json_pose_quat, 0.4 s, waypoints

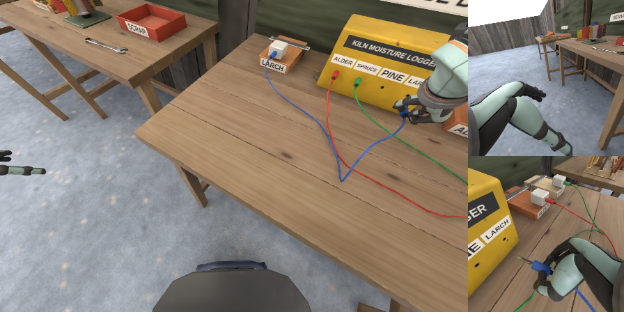R 530 -417 72, 59 2 -81, -46 -81 -36, 4, tips 15 26 90, 15 48 91, 6 37 53. L 427 430 52, 54 -21 -81, -39 -92 -3, 81, tips 13 10 103, 18 -89 104, 3 -89 105. Base. Camera 247 -3 358, 52 -2 -85, -3 -100 1
{"right": {"position": [0.530, -0.417, 0.072], "rotation": [0.102, -0.905, 0.288, -0.295], "gripper": 0.004, "thumb": [0.015, 0.026, 0.090], "index": [0.015, 0.048, 0.091], "middle": [0.006, 0.037, 0.053]}, "left": {"position": [0.427, 0.430, 0.052], "rotation": [0.049, 0.932, -0.195, 0.301], "gripper": 0.081, "thumb": [0.013, 0.010, 0.103], "index": [0.018, -0.089, 0.104], "middle": [0.003, -0.089, 0.105]}, "base": [0.000, 0.000, 0.000]}

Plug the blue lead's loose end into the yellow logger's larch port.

{"right": {"position": [0.558, -0.456, 0.056], "rotation": [0.095, -0.887, 0.336, -0.301], "gripper": 0.000, "thumb": [0.016, 0.035, 0.086], "index": [0.017, 0.040, 0.087]}, "left": {"position": [0.427, 0.430, 0.051]}}
